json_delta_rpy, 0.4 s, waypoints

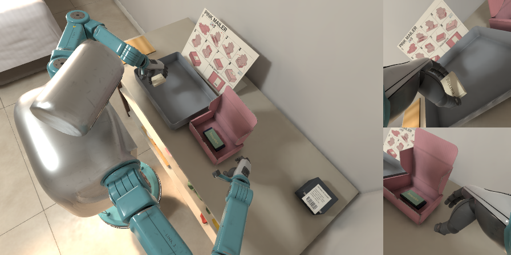R 447 -337 955, 4 35 -94, 99 11 9, 60, tips 15 9 125, 21 84 126, 4 84 125. L 433 228 933, 0 -1 -100, -100 -2 0, 64, tips 16 -6 124, 21 -85 126, 4 -86 125. Base. Camera 114 -394 1767, 32 32 -89, 81 -57 9

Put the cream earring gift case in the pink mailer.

{"right": {"position": {"x": -0.1, "y": 0.1, "z": 0.1}, "rotation": {"roll": 0.1, "pitch": 0.0, "yaw": 0.0}, "grip": 0.63, "thumb": {"thumb_x": 0.1, "thumb_y": -0.3, "thumb_z": 0.0}, "index": {"index_x": 0.0, "index_y": 0.2, "index_z": 0.0}, "middle": {"middle_x": 0.0, "middle_y": 0.2, "middle_z": 0.0}}, "left": {"position": {"x": 17.4, "y": -146.6, "z": -2.8}, "rotation": {"roll": 0.1, "pitch": -0.1, "yaw": -2.4}, "grip": 0.52, "thumb": {"thumb_x": 1.1, "thumb_y": -16.9, "thumb_z": -1.0}, "index": {"index_x": -0.9, "index_y": 10.7, "index_z": -1.2}, "middle": {"middle_x": 0.2, "middle_y": 6.0, "middle_z": -0.8}}}
